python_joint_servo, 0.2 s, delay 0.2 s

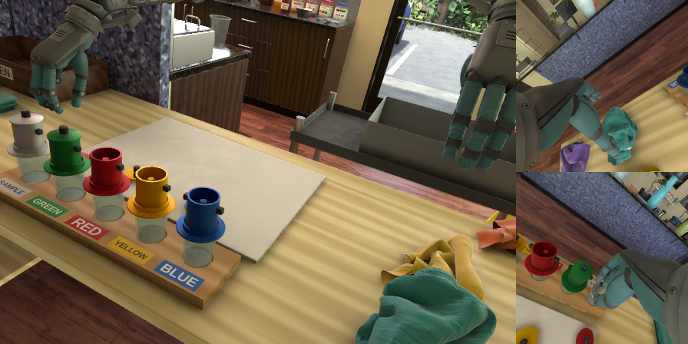R joints 26 43 -25 76 38 -53 16, 629 -431 189, 0 -1 -100, 100 -8 0, 25, tips 15 27 125, 24 66 125, 6 67 125, -10 40 66. L joints 61 50 -69 104 41 -70 56, 596 206 323, 0 0 -100, -100 0 0, 96, tips 15 12 123, 21 -106 124, 4 -106 125, -13 -107 122. Torso joints 547. Camera 1085 153 471, -81 -32 -49, -44 88 15
right.servo_j([0.459, 0.755, -0.442, 1.327, 0.668, -0.922, 0.274])
right.gripper.move(0.025)
right.move_thumb(0.015, 0.027, 0.125)
right.move_index(0.024, 0.066, 0.125)
right.move_middle(0.006, 0.067, 0.125)
right.move_ring(-0.010, 0.040, 0.066)
left.servo_j([1.057, 0.865, -1.212, 1.819, 0.724, -1.213, 0.977])
left.gripper.move(0.096)
left.move_thumb(0.015, 0.012, 0.123)
left.move_index(0.021, -0.106, 0.124)
left.move_middle(0.004, -0.106, 0.125)
left.move_ring(-0.013, -0.107, 0.122)
torso.move(0.547)

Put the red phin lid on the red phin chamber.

right.servo_j([0.278, 0.838, -0.378, 1.324, 0.727, -0.777, 0.265])
right.move_thumb(0.014, 0.027, 0.125)
right.move_index(0.024, 0.067, 0.125)
